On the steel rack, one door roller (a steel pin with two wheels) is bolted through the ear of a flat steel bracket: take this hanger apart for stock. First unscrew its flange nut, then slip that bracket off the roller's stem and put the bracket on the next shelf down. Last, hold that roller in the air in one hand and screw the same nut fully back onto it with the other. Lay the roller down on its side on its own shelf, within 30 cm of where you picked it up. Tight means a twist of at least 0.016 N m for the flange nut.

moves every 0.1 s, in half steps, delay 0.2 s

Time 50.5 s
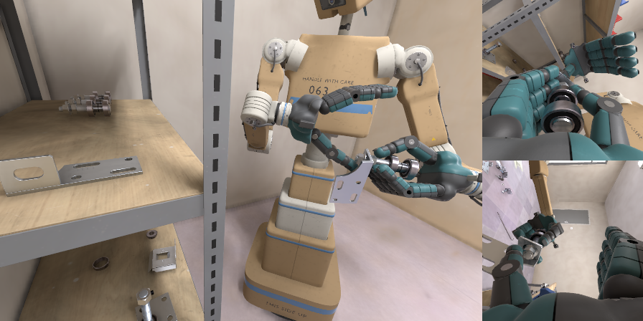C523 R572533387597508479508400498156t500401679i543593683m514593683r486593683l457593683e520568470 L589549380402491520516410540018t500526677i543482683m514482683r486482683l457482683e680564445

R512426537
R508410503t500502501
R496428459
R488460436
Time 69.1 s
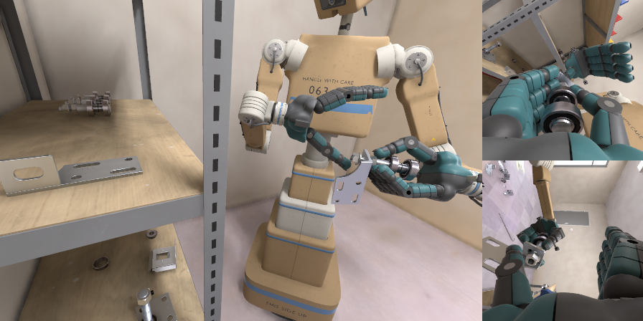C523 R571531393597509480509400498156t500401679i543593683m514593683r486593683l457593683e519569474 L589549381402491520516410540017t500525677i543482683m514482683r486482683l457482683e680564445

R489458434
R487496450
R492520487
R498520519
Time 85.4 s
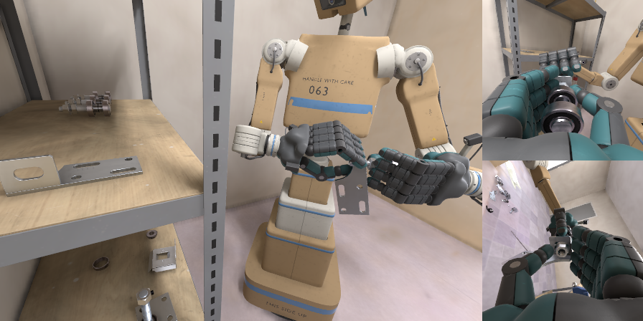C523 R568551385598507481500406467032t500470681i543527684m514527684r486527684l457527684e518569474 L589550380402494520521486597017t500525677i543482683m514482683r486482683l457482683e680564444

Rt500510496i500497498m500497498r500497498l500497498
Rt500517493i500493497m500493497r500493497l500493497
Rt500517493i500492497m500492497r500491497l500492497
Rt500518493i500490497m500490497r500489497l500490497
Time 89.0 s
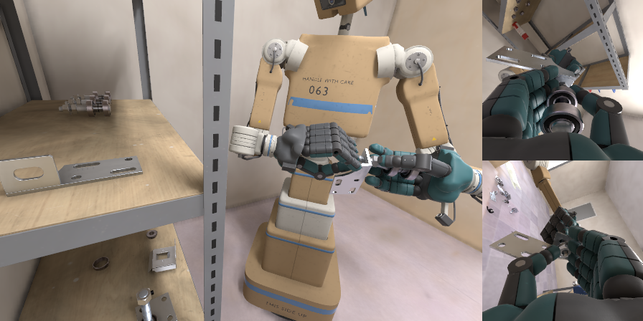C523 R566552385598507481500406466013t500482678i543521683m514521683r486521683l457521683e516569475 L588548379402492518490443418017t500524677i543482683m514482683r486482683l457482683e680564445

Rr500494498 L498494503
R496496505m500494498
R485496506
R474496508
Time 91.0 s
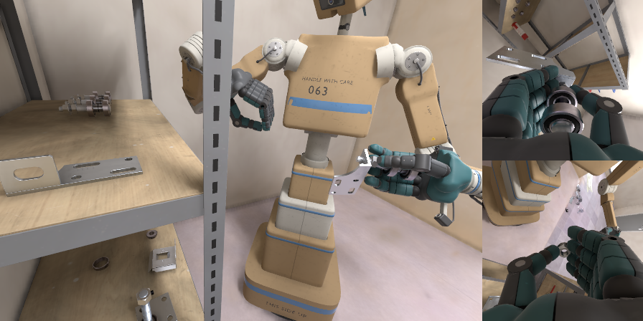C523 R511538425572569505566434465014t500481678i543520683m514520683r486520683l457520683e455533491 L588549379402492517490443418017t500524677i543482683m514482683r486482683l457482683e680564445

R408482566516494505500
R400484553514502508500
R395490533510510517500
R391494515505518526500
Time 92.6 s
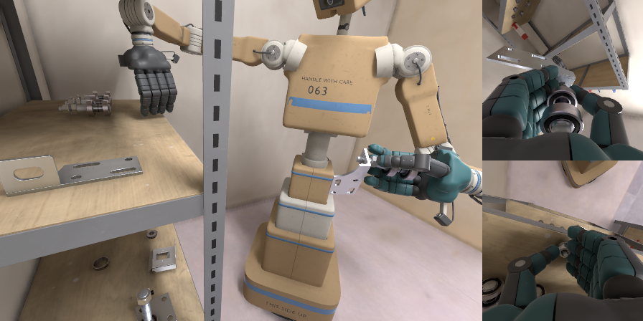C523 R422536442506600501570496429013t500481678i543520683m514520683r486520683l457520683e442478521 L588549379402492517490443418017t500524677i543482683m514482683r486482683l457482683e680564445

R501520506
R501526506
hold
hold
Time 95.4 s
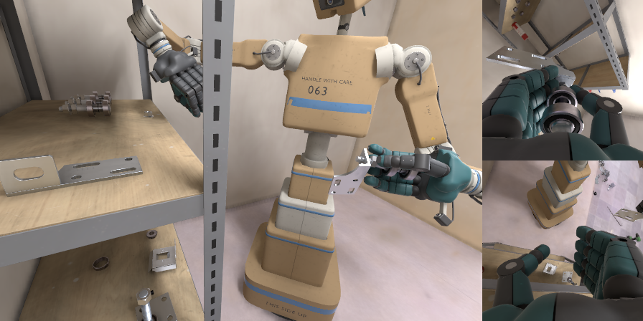C523 R464532443558581510562464431051t500460680i543537683m514537683r486537683l457537683e442489518 L588549379402492517490443418017t500524677i543482683m514482683r486482683l457482683e680564445

R612470537516484445500
R606466539518482446500
R602466541521480446500
R602476534524484451500
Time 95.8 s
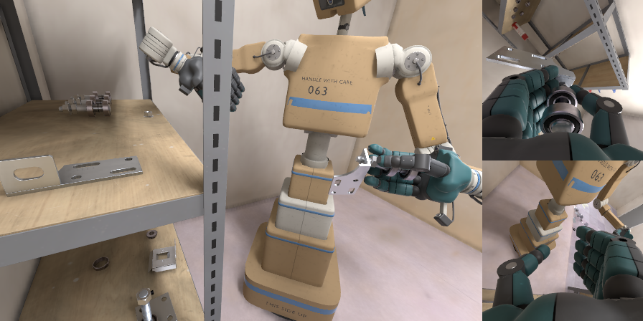C523 R489526450582551524552449432051t500460680i543537683m514537683r486537683l457537683e443504515 L588549379402493517490443418017t500524677i543482683m514482683r486482683l457482683e680564445

R609494522531490458500
R608518496533500472500
R602540467531514488500
R590552443530526503500
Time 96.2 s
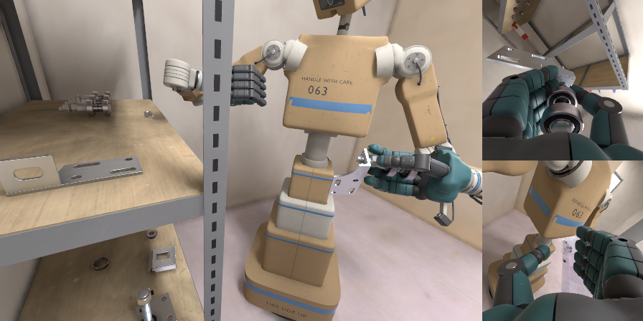C523 R511523455591517539541448426051t500460680i543537683m514537683r486537683l457537683e451529510 L588549379402493517490443418017t500524677i543482683m514482683r486482683l457482683e680564445

R576558429528534509500
R563560420529538512500
R553562412532542511500
R545562406534542508500
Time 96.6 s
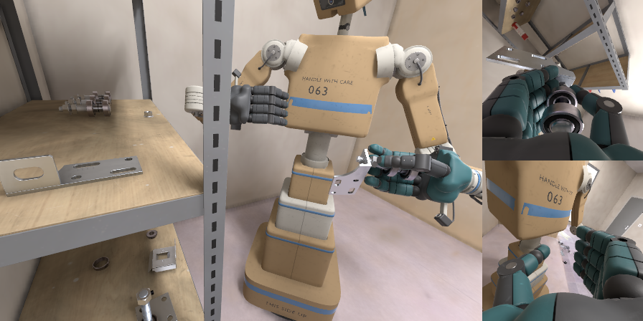C523 R529535442596511524527467409051t500460680i543537683m514537683r486537683l457537683e469551504 L588549379402492517490443418017t500524677i543482683m514482683r486482683l457482683e680564445

R535562404534542505500
R528562403537542500500
R521562406544538495500
R516558415547532488500
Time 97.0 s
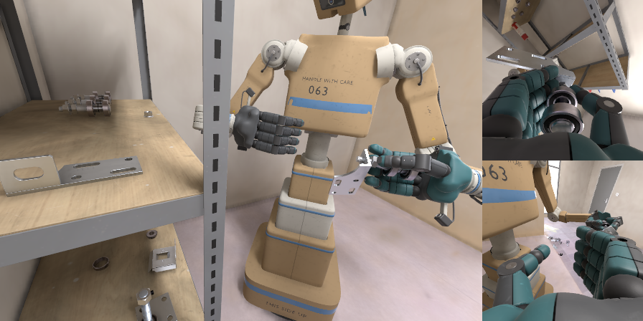C523 R537549422599512499500493400051t500460680i543537683m514537683r486537683l457537683e482562500 L588549379402492517490443418017t500524677i543482683m514482683r486482683l457482683e680564445

R515554424546528482500
R520552433547522478500
R527546440546516472500
R536534452539512472500
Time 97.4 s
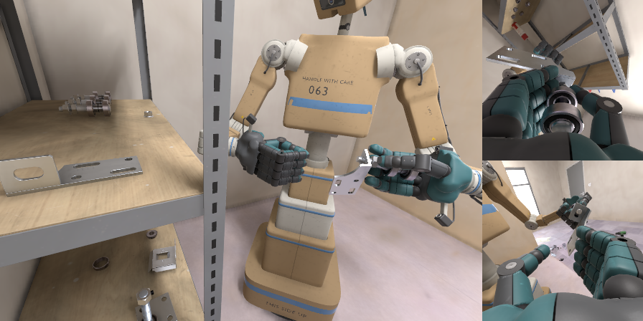C523 R541562403598504481481528406051t500460680i543537683m514537683r486537683l457537683e495568495 L588549379402492517490443418017t500524677i543482683m514482683r486482683l457482683e680564445

R546520462528508479500
R540508477516504489500
R520500493
hold
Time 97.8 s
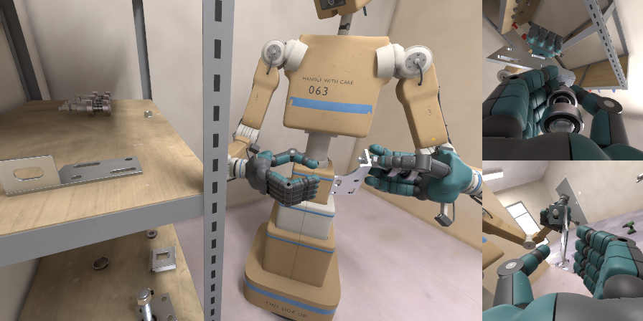C523 R549569393596492474483555418051t500460680i543537683m514537683r486537683l457537683e507571489 L588549379402492517490443418017t500524677i543482683m514482683r486482683l457482683e680564445

R498498503
R498498503500500500500
R499498502
hold
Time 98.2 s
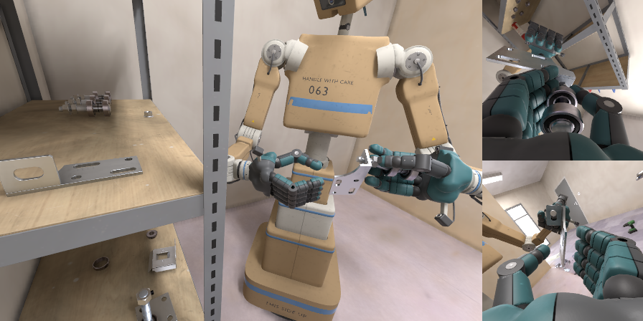C523 R551569393596492474483556419051t500460680i543537683m514537683r486537683l457537683e509571489 L588549379402492517490443418017t500524677i543482683m514482683r486482683l457482683e680564445

hold
R520494500t500505500i500495500m500495500r500495500l500495500
R541492496501502498500
R552490491502502497500t500505500i500495500m500495500r500495500l500495500
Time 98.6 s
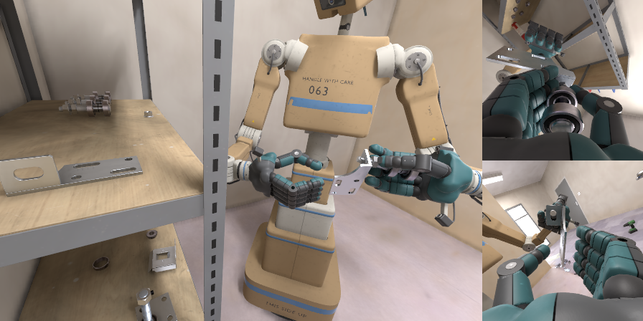C523 R551569392596492474483556419051t500460680i543537683m514537683r486537683l457537683e509571488 L588549379402492517490443418017t500524677i543482683m514482683r486482683l457482683e680564445

R549490492t500505500i500495500m500495500r500495500l500495500
R543492492t500505500
R536494492t500505499i500498500m500498500r500498500l500498500
R529494494t500502500i500499500m500499500r500499500l500499500
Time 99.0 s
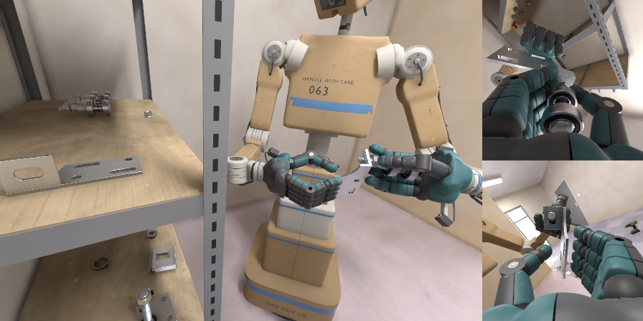C523 R562568390596491473483557420039t500465680i543530683m514530683r486530683l457530683e518573487 L588549379402492517490443418017t500524677i543482683m514482683r486482683l457482683e680564445

R522494497t500504499i500498500m500498500r500498500l500498500
R513494500t500510497i500495499m500495499r500495499l500495499
Rt500502500i500499500m500499500r500499500l500499500
Rt500499501i500501500m500501500r500501500l500501500
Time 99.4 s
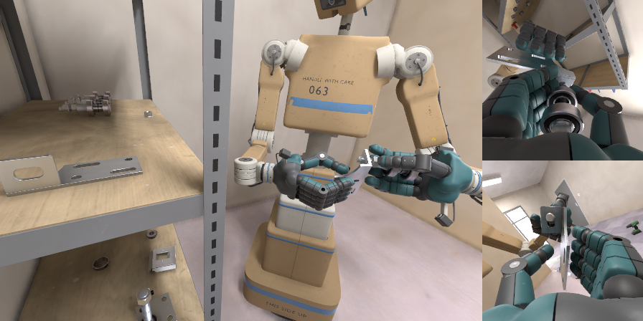C523 R568568388596491473483557420034t500469680i543528683m514528683r486528683l457528683e524573486 L588549379402492517490443418017t500524677i543482683m514482683r486482683l457482683e680564445

hold
Rt500500501i500498500m500498500r500498500l500498500
Rt500504500i500496500m500496500r500496500l500496500
Rt500504500
Rt500504500i500496500m500496500r500496500l500496500
Rt500504500i500496500m500496500r500496500l500496500
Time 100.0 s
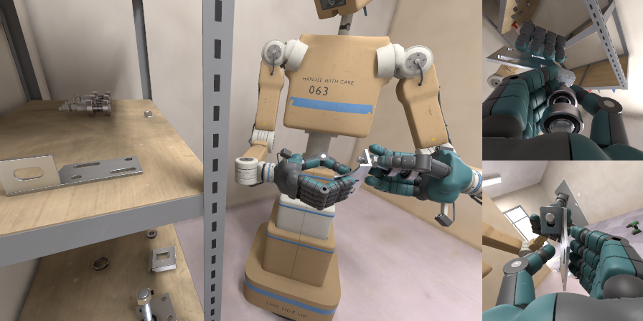C523 R568568388596491473483557420027t500472680i543525683m514525683r486525683l457525683e525573486 L588549379402492517490443418017t500524677i543482683m514482683r486482683l457482683e680564445

Rt500504500i500496500m500496500r500496500l500496500
Rt500504500i500496500m500496500r500496500l500496500
Rt500504500i500496500m500496500r500496500l500496500
Rt500504500i500496500m500496500r500496500l500496500
Rt500504500i500496500m500496500r500496500l500496500
Rt500504500i500502500m500496500r500496500l500496500
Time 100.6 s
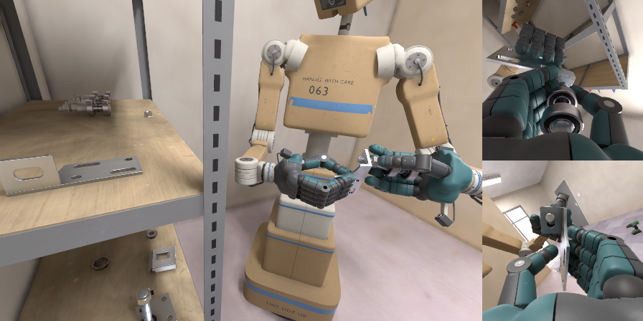C523 R568568388596491473483557420015t500478680i543518683m514518683r486518683l457518683e525573486 L588549379402492517490443418017t500524677i543482683m514482683r486482683l457482683e680564445

Rt500504500m500496500r500496500l500496500
Rt500504500m500496500r500496500l500496500
Rt500504500
Rt500504500m500495500r500495500l500495500
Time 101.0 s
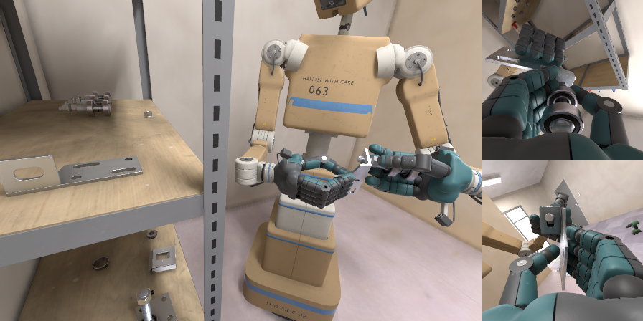C523 R568568388596491473483557420009t500482680i543516683m514516683r486516683l457516683e525573486 L588549379402492517490443418017t500524677i543482683m514482683r486482683l457482683e680564445

Rt500504500i500504500
Rt500504500m500499500r500495500l500495500
Rt500499500r500495500l500495500
hold
Rr500494500l500494500
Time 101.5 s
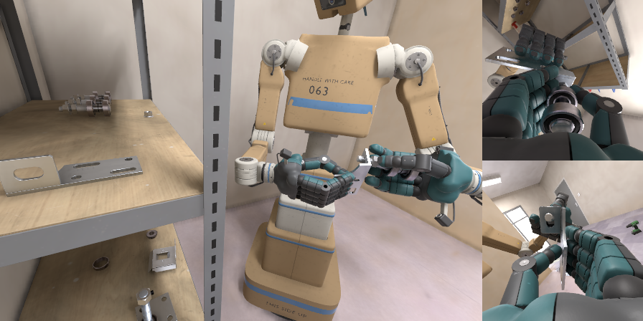C523 R568568388596491473483557420004t500485680i543515684m514515684r486515684l457515684e525573486 L588549379402492518490443418017t500524677i543482683m514482683r486482683l457482683e680564445

hold
hold
Rm500501499
Ri500499499m500499499r500499499l500499499
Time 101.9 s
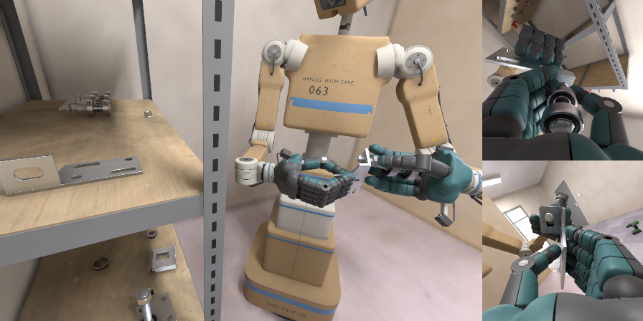C523 R568568388596491473483557420005t500484680i543514684m514514684r486514684l457514684e525573486 L588549379402492518490443418017t500524677i543482683m514482683r486482683l457482683e680564445

Rt500508497i500496498m500496498r500496498l500496498
Rt500515493i500492497m500492497r500492497l500492497
Rt500520490i500490496m500490496r500490496l500490496
hold
Rt500517492
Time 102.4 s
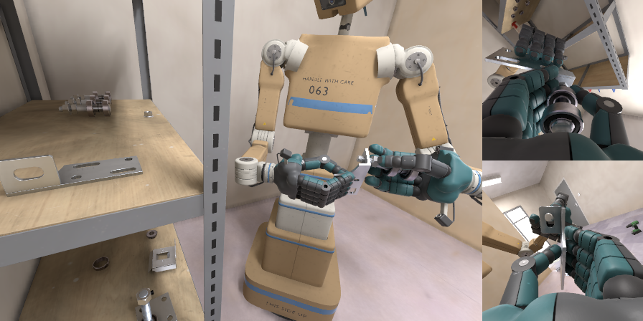C523 R568568388596491473483557420002t500486679i543513683m514513683r486513683l457513683e525573486 L588549379402492518490443418017t500524677i543482683m514482683r486482683l457482683e680564445

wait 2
R488492503
R475488504
R467490508
R466492509 Lt500490497i500509497m500509497r500509497l500509497
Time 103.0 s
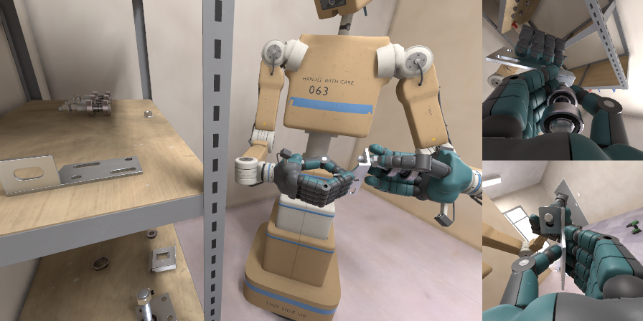C523 R568567388596491473483558420000t500486679i543512683m514512683r486512683l457512683e524573486 L588549379402492518490443418017t500524677i543482683m514482683r486482683l457482683e680564445

R468492509 Lt500494499i500507498m500507498r500507498l500507498
R467490508
R453494510 Lt500493499
R438498516498500503500
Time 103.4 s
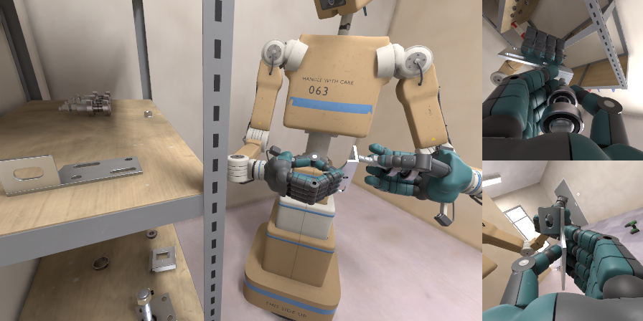C523 R561567389596491473483557420000t500486679i543512683m514512683r486512683l457512683e518572486 L588548379402492517490443418017t500525677i543482683m514482683r486482683l457482683e680564445

R432516531488498519500
R436534545476494535500
R448546549472490544500
R460550547470488547500
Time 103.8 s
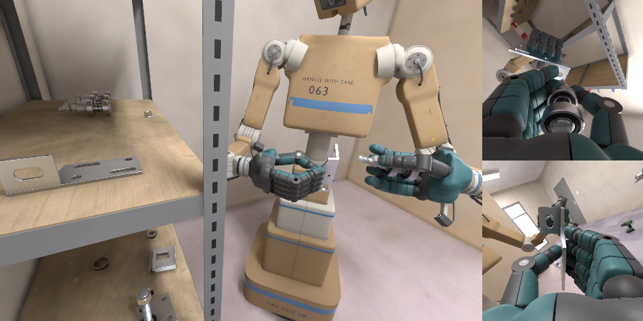C523 R548568393596497474479553418000t500486679i543512683m514512683r486512683l457512683e506571489 L588548379402492517491443418018t500526678i543482683m514482683r486482683l457482683e680564445

R465552544471486546500
R462552544472484547500
R456552545474482548500
R450550543474480548500
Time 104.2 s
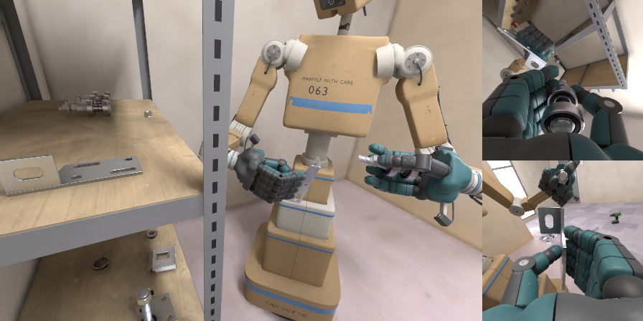C523 R539580403595525480474526407000t500486679i543512683m514512683r486512683l457512683e497569495 L588548379402492517491443418018t500526678i543482683m514482683r486482683l457483683e680564445

R446548542475478546500
R443544542478476546500
R438542543478474549500
R436540542480474547500
